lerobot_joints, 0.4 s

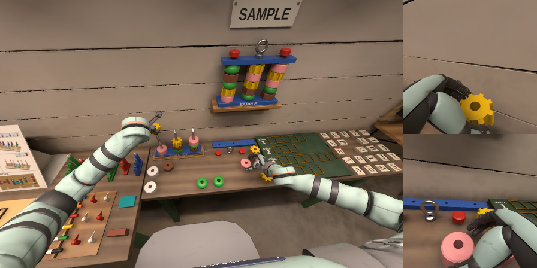R joints 11 67 -47 115 13 -46 133, 412 -284 33, 29 49 -82, 86 -51 0, 62, tips 13 2 105, 18 77 106, 4 76 106. L joints 38 34 -34 113 46 -113 145, 534 158 203, 43 -38 -82, -65 -76 0, 45, tips 13 -10 104, 18 -71 105, 3 -64 105. Torso joints 353. Base. Head -6 46. Camera 89 -9 633, 67 -7 -74, -10 -99 0
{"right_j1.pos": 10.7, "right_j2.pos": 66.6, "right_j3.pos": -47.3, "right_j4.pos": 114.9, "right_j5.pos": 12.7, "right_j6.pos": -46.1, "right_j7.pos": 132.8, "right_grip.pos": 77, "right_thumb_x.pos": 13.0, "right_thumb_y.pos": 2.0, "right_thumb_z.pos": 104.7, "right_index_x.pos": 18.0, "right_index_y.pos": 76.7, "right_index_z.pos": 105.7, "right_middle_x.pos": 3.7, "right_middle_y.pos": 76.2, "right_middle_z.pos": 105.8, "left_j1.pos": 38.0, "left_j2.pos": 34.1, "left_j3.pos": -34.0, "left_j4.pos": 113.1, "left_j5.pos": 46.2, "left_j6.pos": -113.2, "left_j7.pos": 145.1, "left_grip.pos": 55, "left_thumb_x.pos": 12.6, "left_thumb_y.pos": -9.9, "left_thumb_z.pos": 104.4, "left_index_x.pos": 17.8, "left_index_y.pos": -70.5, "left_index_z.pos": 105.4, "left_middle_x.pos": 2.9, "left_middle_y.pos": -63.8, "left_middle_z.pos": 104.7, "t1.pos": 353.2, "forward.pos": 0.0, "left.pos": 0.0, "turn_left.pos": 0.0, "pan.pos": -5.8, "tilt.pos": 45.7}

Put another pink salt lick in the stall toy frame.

{"right_j1.pos": 10.8, "right_j2.pos": 63.1, "right_j3.pos": -47.8, "right_j4.pos": 112.1, "right_j5.pos": 10.4, "right_j6.pos": -45.8, "right_j7.pos": 132.3, "right_grip.pos": 77, "right_thumb_x.pos": 13.1, "right_thumb_y.pos": 1.5, "right_thumb_z.pos": 104.6, "right_index_x.pos": 18.0, "right_index_y.pos": 77.1, "right_index_z.pos": 105.6, "right_middle_x.pos": 3.8, "right_middle_y.pos": 76.7, "right_middle_z.pos": 105.8, "left_j1.pos": 34.8, "left_j2.pos": 35.0, "left_j3.pos": -39.5, "left_j4.pos": 109.1, "left_j5.pos": 37.5, "left_j6.pos": -102.5, "left_j7.pos": 144.5, "left_grip.pos": 37, "left_thumb_x.pos": 14.5, "left_thumb_y.pos": -32.1, "left_thumb_z.pos": 100.3, "left_index_x.pos": 16.8, "left_index_y.pos": -54.2, "left_index_z.pos": 103.5, "left_middle_x.pos": 3.2, "left_middle_y.pos": -57.4, "left_middle_z.pos": 103.1, "t1.pos": 353.2, "forward.pos": -0.1, "left.pos": -0.1, "turn_left.pos": 0.0, "pan.pos": -5.8, "tilt.pos": 45.7}
